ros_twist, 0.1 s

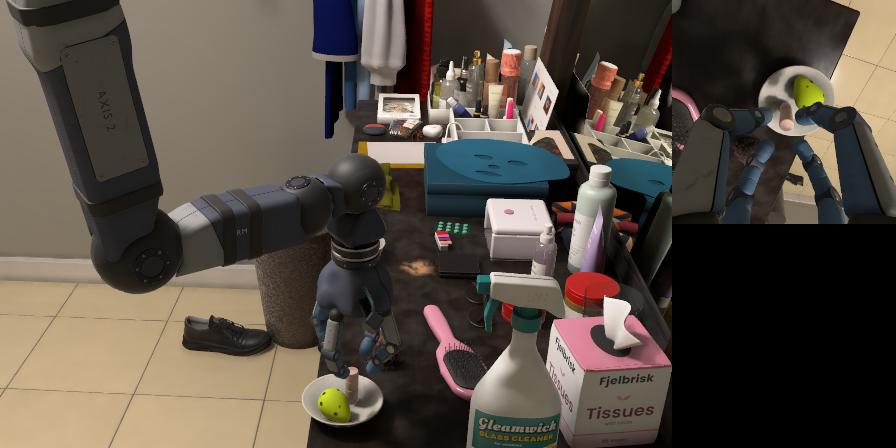R 293 -70 82, 0 0 -100, -20 98 0, 39, tips 0 -28 146, 27 0 146, 0 28 146, -27 0 146. Base. Camera -344 -669 720, 63 63 -45, 70 -71 0

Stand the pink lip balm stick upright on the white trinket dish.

twist: {linear: {x: 0.000, y: 0.000, z: 0.151}, angular: {x: -0.04, y: -0.10, z: 0.00}}
gripper: {position: 0.059}
thumb: {thumb_x: 0.000, thumb_y: -0.027, thumb_z: 0.000}
index: {index_x: 0.025, index_y: 0.000, index_z: 0.000}
middle: {middle_x: 0.000, middle_y: 0.021, middle_z: 0.000}
ring: {ring_x: -0.025, ring_y: 0.000, ring_z: 0.000}
cmd_vel: {linear: {x: 0.000, y: 0.000}, angular: {z: 0.00}}
